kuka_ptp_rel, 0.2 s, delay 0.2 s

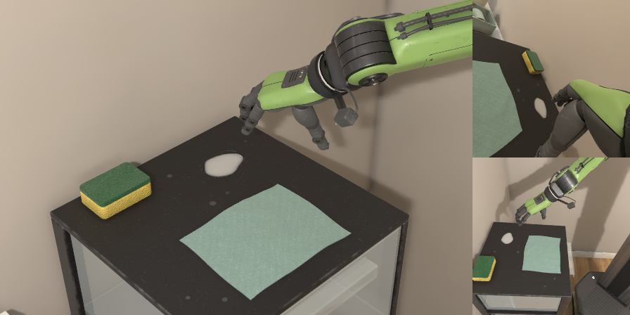R joints -21 43 105 -55 38, 385 -453 108, -3 -33 -94, 95 -29 8, 96, tips 15 -12 123, 21 106 124, 4 106 125, -13 107 122. Torso joints 938. Camera 404 523 768, 5 -81 -58, -100 -4 -2

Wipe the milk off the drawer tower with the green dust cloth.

PTP_REL {A1 0.29, A2 -0.26, A3 -0.05, A4 -0.24, A5 -0.37}
